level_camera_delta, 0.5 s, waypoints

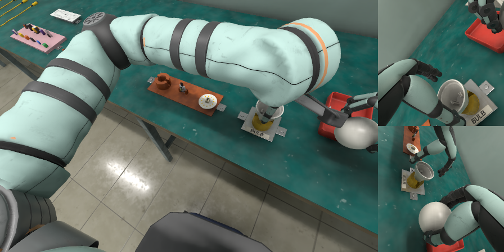R 262 292 133, 0 100 0, -33 0 95, 50, tips 12 10 104, 18 74 106, 4 72 105. L 149 319 224, -1 100 -1, -52 -1 -86, 79, tips 13 6 104, 18 -86 105, 3 -85 105. Base. Camera 409, -9 87 49, 99 11 0

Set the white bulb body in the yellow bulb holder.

R500499499500500500486t499514498i500498500m501488498 L500487500t500499500i500500500m500499500 B500500500
